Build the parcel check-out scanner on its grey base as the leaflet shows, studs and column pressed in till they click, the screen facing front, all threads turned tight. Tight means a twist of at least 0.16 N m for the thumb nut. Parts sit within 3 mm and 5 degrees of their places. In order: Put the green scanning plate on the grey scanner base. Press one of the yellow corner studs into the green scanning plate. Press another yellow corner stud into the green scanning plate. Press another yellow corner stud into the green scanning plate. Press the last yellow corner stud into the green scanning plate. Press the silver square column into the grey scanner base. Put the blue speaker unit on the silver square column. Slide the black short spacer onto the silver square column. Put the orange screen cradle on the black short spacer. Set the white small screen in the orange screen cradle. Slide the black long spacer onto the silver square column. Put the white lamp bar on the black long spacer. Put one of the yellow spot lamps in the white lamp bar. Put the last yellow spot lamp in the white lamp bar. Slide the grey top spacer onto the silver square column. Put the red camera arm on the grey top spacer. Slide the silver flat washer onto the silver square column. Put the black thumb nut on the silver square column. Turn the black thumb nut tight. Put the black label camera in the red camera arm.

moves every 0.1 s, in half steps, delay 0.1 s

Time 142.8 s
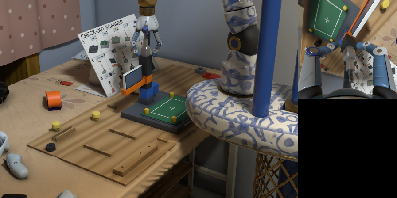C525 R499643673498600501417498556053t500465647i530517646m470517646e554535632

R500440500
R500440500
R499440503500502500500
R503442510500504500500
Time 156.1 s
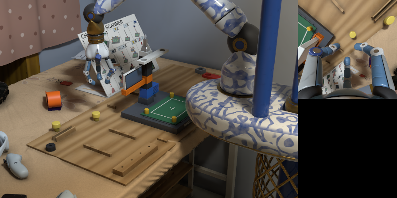C525 R454666647502600498406503535042t500471647i525515647m475514647e521558634

R481602488503494505500
R490578494
R497548499
R498524501
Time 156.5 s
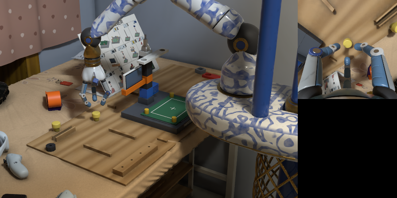C525 R450685644501600499405501532042t500471647i525515647m475514647e512570635

hold
R500502500
hold
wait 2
R500504500
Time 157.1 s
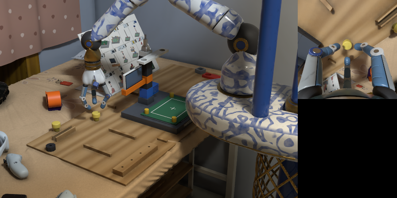C525 R450687644500600499405500532042t500471647i525515647m475514647e511571635

R500510500
R500522500
R503532501
R503538501
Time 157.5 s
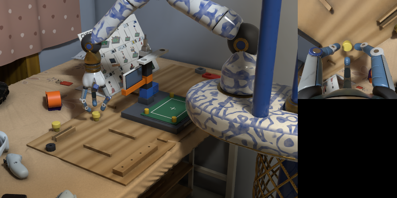C525 R450690644500600499405500532042t500471647i525515647m475514647e510573635

R501536502t500503500i497498500m503498500
R500524500t500509500i492495500m508496500
R500514500t500507500i495497500m506497500
Rt500505499i494496498m506496498
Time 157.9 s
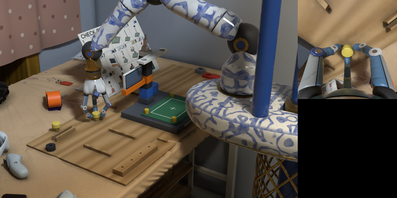C525 R450696644500600499405500532032t500476647i521512647m479512647e508577636

Rt500508496i488493494m512493494
Rt500511495i485491492m515491492
Ri486492493m514492493
Rt500508497i490494496m511494496
Rm510494496
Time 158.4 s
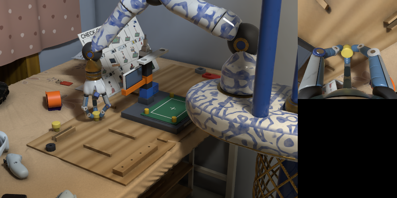C525 R450697644500600499405500532025t500479646i518510646m482510646e508578636

hold
Ri489494495
hold
hold
R500494500
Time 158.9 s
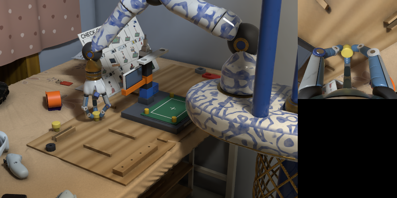C525 R450697644500600499405500532026t500479646i518510646m482510646e508578636

R500486500
R501462502500502500500
R502436508500506500500
R504406519500512500500e534444506
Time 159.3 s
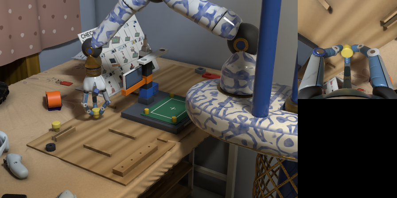C525 R450691645500600499406500533026t500479646i518510646m482510646e509575635

R507388528500516500500t500509497m511493495e544436507
R515378537500520500500t500510496i487493494m513493494e549434504
R522378545502522499500t500511495i486492492m515492492e552438502
R531380552501524497500t500512495i485491492m515491492e555442502
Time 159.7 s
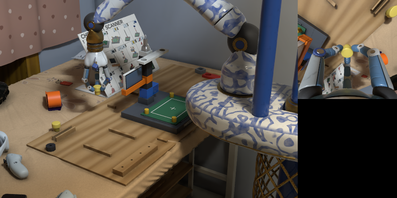C525 R452668651499600500410499544025t500479646i518510646m482510646e517562636

R538382556499524498500
R546386559500526500500
R557390557502528499500
R567396554501528497500
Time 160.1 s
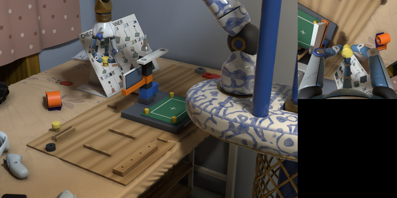C525 R461644663499600501420498560025t500479646i517510646m482510646e530550636

R574400554499528498500
R583408551500528500500
R593416547500528500500
R604428543502526499500
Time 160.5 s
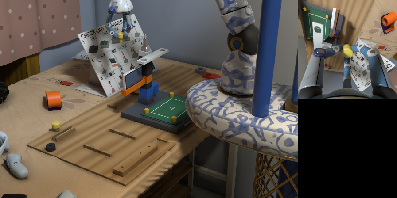C525 R477624673498600502433498574025t500479646i517510646m482510646e543540633

R611446539499524498500
R614478532499524498500
R613510526499524498500
R594550517501520497500
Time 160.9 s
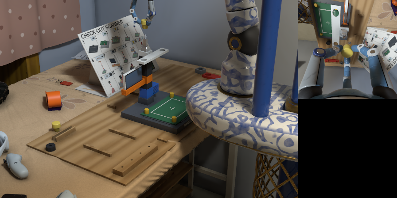C525 R500616680498600502448497585025t500479646i517510646m482510646e558532627

R572580511501514497500
R543586505499508498500
R523574503500506500500
R509548499
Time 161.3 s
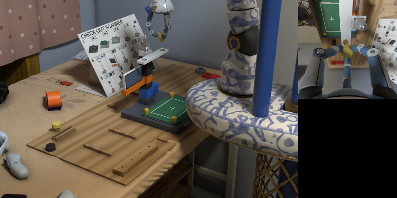C525 R513631682499600502456498590025t500479646i517510646m482510646e562531626

R502522499
R500506500t500510496i488492494m513493494
R500502500t500508497i491493496m510494496
hold
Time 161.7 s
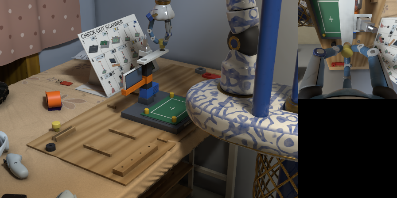C525 R514636682499600502456498590025t500479646i518510646m482510646e561532628

Rm510494495
Ri490494495
hold
hold
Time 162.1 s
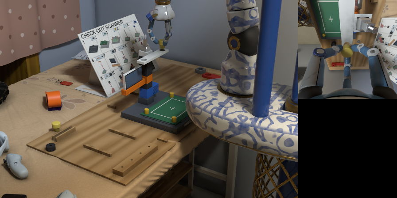C525 R514636682499600502456498590025t500479646i518510646m482510646e561532628

R500502500
R500504500
R500506500
R500506500
R500506500502500499500
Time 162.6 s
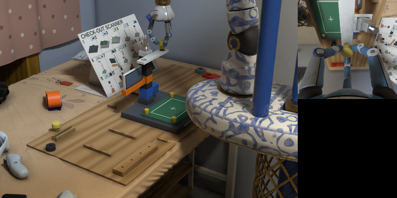C525 R514637682499600502456498590025t500479646i518510646m482510646e560532628

R501504502
R500504500
R500506500
R500508500
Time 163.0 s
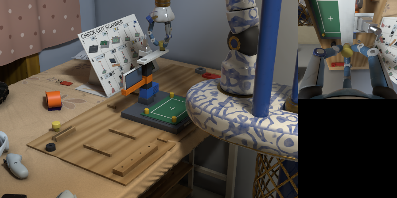C525 R514638682500600503456497590025t500479646i518510646m482510646e560532628

R500508500
R500510500t500509496m509493495
R500510500
R500510500
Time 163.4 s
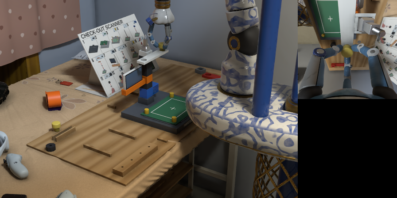C525 R514640682500600503456497590025t500479646i518510646m482510646e559533629

R500510500
R500508500
hold
hold
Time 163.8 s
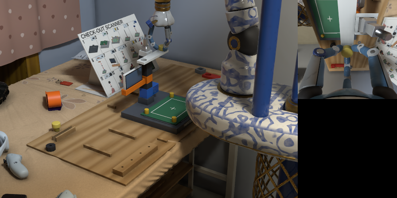C525 R514642682500600503456497590025t500479646i518510646m482510646e559533630

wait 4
Rt500505498i495497498m505497498
Rt500501500i499500500m501500500
Rt500499500i501500500m499500500
Rt500498500i501501500m499501500
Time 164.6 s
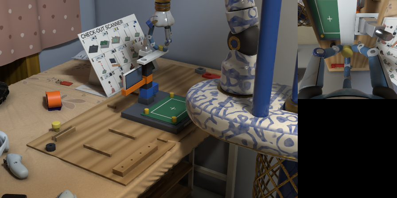C525 R514642682500600503456497590027t500478647i518511647m481511647e559533630

Rt500498500i502501500m498501500
Rt500497500i503501500m498501500
Rt500495500i506504500m496503500
Ri505503500m496503500
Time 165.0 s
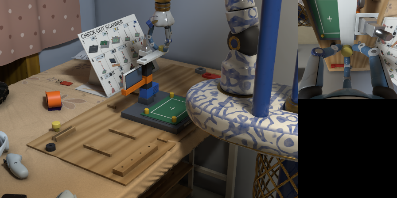C525 R514642682500600503456497590033t500475647i521511646m479512647e559533630

hold
hold
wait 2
R500496500
R500488500
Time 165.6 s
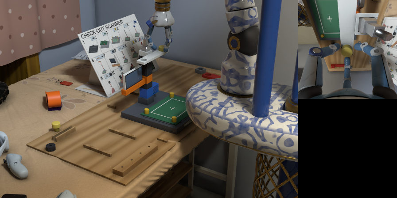C525 R514642682500600503456497590041t500471647i525514646m475514647e559533630

R500470500500498500500
R496450498500496500500t500503500i498499500m502499500
R486426492500494500500t500503499i497498499m504498499
R474412483498490501500t500507498i491495497m509495497
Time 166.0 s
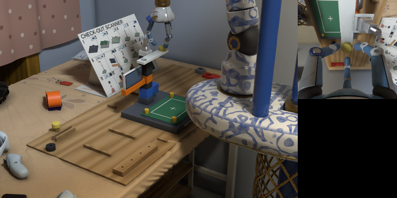C525 R514636682499600503455497589041t500472647i525514646m475514647e561532628

R452416470498486501500t500501500i499499500m501499500
R431432457498482501500t500504499i495497498m505497498
R409464445498480501500t500498502i503502502m497502502
R399494439498480501500t500498501
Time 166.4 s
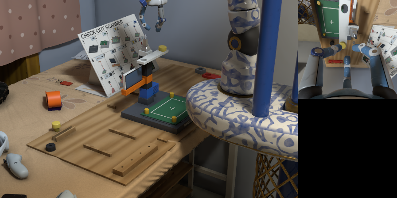C525 R504619676498600503447497585030t500476646i520511645m480511645e562530623

R395520437498478501500
R395536437499478503500
R398548437499478503500
R402556440498476504500
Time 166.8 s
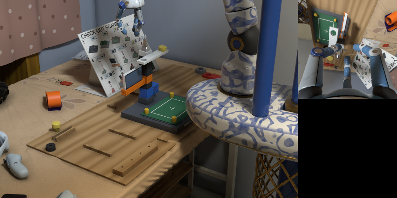C525 R483621663498600502434497575035t500474647i522513647m478513647e552534625

R403562441499476505500
R405566442500476504500
R405568442500476504500
R408572443499476505500
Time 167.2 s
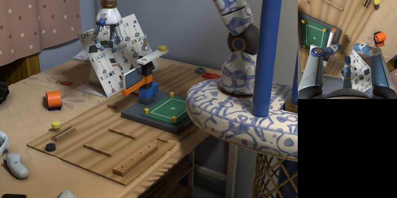C525 R462634651496600500423497563035t500474647i522513647m478513647e537542629

R409574445499478505500
R410578446500478504500
R411580448500478504500
R416582448500480504500
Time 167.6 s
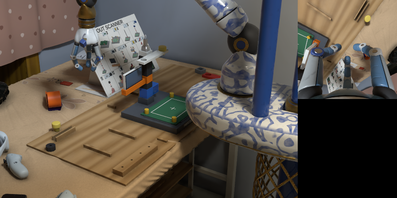C525 R443649640495600499413496550035t500474647i522513647m478513647e520555629

R418586451501480506500
R421592454501482506500
R432596459500486504500
R443596466500490504500
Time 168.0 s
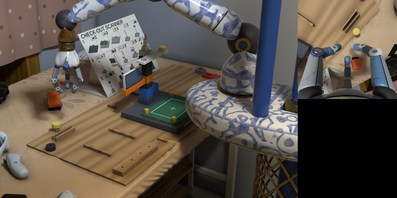C525 R425666630493600498407494537035t500474647i522513647m478513647e505575626

R458586476500492504500
R473568486
R488542495
R496520500
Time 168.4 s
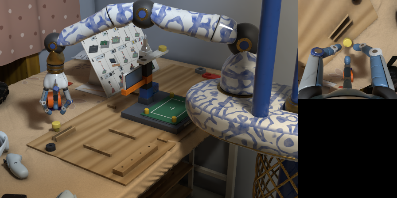C525 R416684624492600497406494532035t500474647i522513647m478513647e498595622

R498506501
R500502500
hold
hold
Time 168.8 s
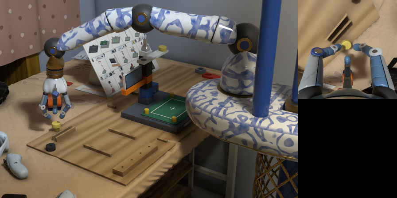C525 R415687624491600497406493532035t500474647i522513647m478513647e497597622

hold
R500504500
R500510500
R500522500
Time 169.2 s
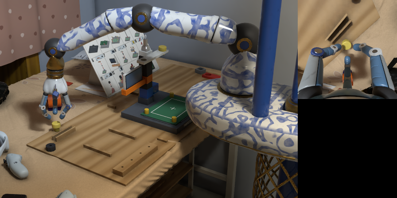C525 R415687624491600497406493532035t500474647i522513647m478513647e497597622

R500534500
R500538500
R500534500t500503500i497498500m503498500
R502524499t500505500i495497500m505497500
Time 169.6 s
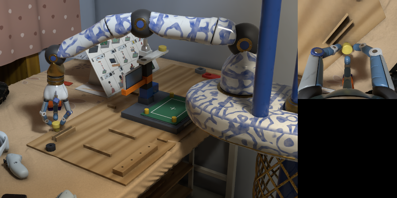C525 R415694624491600497406493532035t500474647i522513647m478513647e496601621

R500514500t500505500
Rt500505500i495497500m505497500
Rt500502499i497498498m504498498
Rt500507497i490495495m510494495
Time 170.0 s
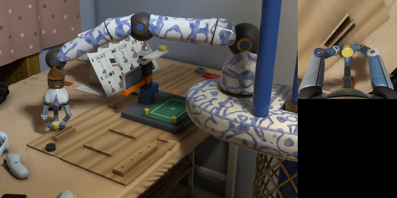C525 R415696624491600497406492532027t500479647i519511648m481511648e496604621

Rt500511494i484491491m516491491
Rt500513494i483490491m517490490
Rt500510496i486492493m515491493
Rt500508497i488494495m512493495
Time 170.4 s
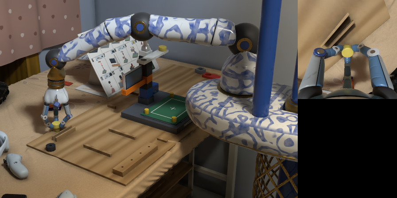C525 R415697624491600497406493532025t500480646i518510646m483511646e496604621

hold
Rm512493494
R500496500
R503488501500498500500
R506466503500490500500
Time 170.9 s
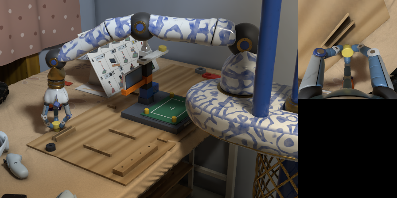C525 R415696624491600497406493532025t500479646i518510646m482511647e496604621

R516442507502478499500
R530418512502460499500t500509496i487493494m513492494
R549406520503442498500e538394540
R566400529505426497500t500511496i485492493m514492493
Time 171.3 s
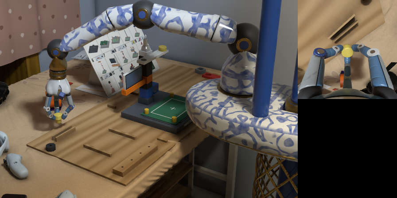C525 R419686625491600497402492517025t500479646i518510646m482510647e499591624

R578402533505416497500t500512495i484491492m516491492
R586408535505410497500m517490491
R589414536504404495500
R592418538502402496500
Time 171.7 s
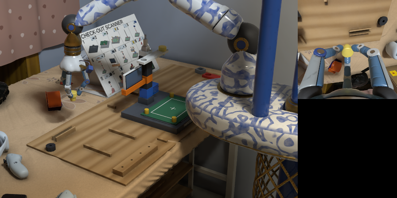C525 R434666631493600497409492459025t500479646i518510646m482510647e512568633

R592422538502400496500
R593426540502402496500
R596428541501400495500
R599430541500402496500e591454532
